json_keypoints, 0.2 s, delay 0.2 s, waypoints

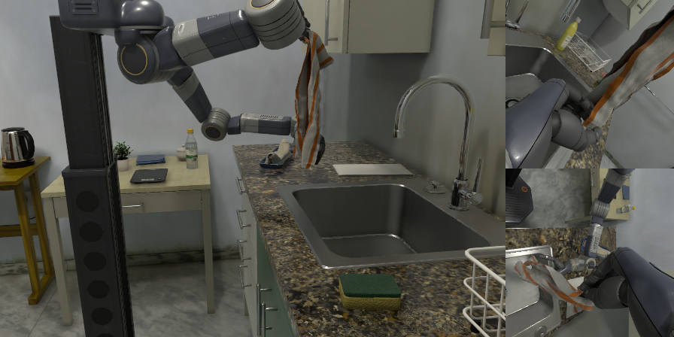R 459 -69 1372, 52 1 -85, -55 77 -33, 0, tips 12 44 124, 21 49 125, 2 53 127, -13 47 122, -28 49 109. L 466 -39 1057, -67 -72 -20, -73 68 -1, 15, tips 15 -29 124, 21 -58 126, 4 -60 125, -13 -60 121, -28 -62 109. Base. Camera 190 -1165 1334, 12 95 -27, 99 -13 -1
{"right": {"points": [397.0, -70.0, 1474.2, 464.8, -77.0, 1375.0, 453.8, -61.7, 1368.4], "thumb": [12.2, 44.5, 123.6], "index": [21.0, 48.6, 125.0], "middle": [1.9, 53.5, 127.4], "ring": [-12.9, 47.1, 121.5], "little": [-27.9, 48.6, 109.4]}, "left": {"points": [546.0, 46.9, 1081.5, 453.1, -27.2, 1057.3, 479.1, -51.3, 1057.5], "thumb": [15.5, -28.7, 124.1], "index": [21.1, -58.1, 125.8], "middle": [4.0, -60.3, 125.3], "ring": [-12.7, -60.1, 121.5], "little": [-27.6, -61.7, 109.2]}, "base": [0.0, 0.0, 0.000]}

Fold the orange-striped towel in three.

{"right": {"points": [397.2, -69.9, 1474.3, 465.2, -76.7, 1375.2, 454.2, -61.3, 1368.6], "thumb": [19.4, 75.9, 106.6], "index": [19.0, 30.3, 115.8], "middle": [4.8, 39.0, 119.5], "ring": [-12.8, 47.0, 121.5], "little": [-27.8, 48.6, 109.4]}, "left": {"points": [546.4, 46.8, 1081.5, 460.2, -33.9, 1057.6, 475.9, -48.0, 1057.7], "thumb": [14.5, -34.8, 124.2], "index": [21.1, -47.9, 124.8], "middle": [4.0, -52.1, 125.3], "ring": [-12.8, -51.9, 121.5], "little": [-27.8, -53.5, 109.3]}, "base": [-0.2, 0.0, 0.000]}
